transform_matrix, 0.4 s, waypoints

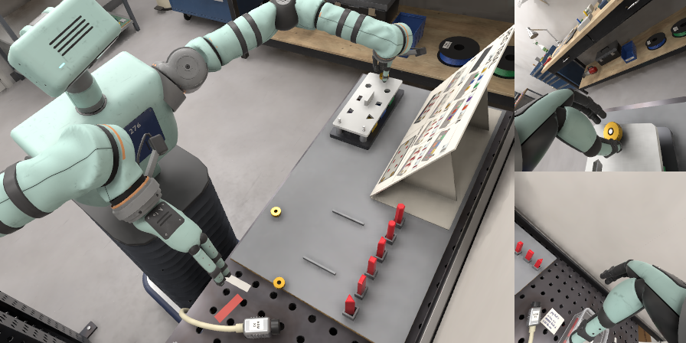R 526 -110 367, 0 0 -100, 100 0 0, 81, tips 13 -10 103, 18 89 104, 3 89 105. L 386 678 81, 0 0 -100, 72 -70 0, 38, tips 14 -12 105, 17 -62 106, 4 -62 105. Base. Camera 823 -190 866, -51 38 -78, 75 64 -18
right matrix: -0.001 1.000 0.000 0.526 1.000 0.001 -0.002 -0.110 -0.002 0.000 -1.000 0.367; gripper: 0.081; thumb: 0.013 -0.010 0.103; index: 0.018 0.089 0.104; middle: 0.003 0.089 0.105
left matrix: 0.697 0.717 0.001 0.386 0.717 -0.697 0.003 0.678 0.003 -0.001 -1.000 0.081; gripper: 0.038; thumb: 0.014 -0.012 0.105; index: 0.017 -0.062 0.106; middle: 0.004 -0.062 0.105
base: 0.000 0.000 0.000

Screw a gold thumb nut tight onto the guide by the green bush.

right matrix: -0.001 1.000 0.001 0.525 1.000 0.001 -0.002 -0.111 -0.002 0.001 -1.000 0.367
left matrix: 0.697 0.717 -0.001 0.370 0.717 -0.697 0.002 0.689 0.000 -0.002 -1.000 0.081; gripper: 0.024; thumb: 0.012 -0.019 0.104
